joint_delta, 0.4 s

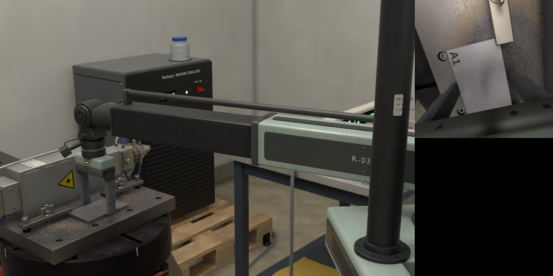R joints -57 376 0 -90 98, 534 753 20, 0 0 -100, 65 76 0, 97. Torso joints 626. Camera -862 458 603, 96 0 -28, -1 -100 -2

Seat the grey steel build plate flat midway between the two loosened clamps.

R501499499533500500 T499
